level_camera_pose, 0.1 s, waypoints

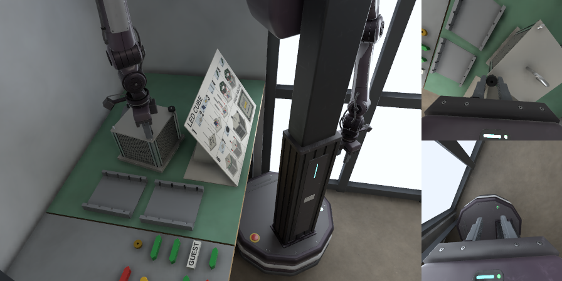R 492 1132 948, 0 100 0, 38 0 -93, 40. L -257 716 747, 0 100 0, -22 0 97, 25. Base. Camera 1724, -6 72 69, 100 8 0
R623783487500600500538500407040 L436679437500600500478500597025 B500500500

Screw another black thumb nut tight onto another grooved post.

L435680437500600500479500598000
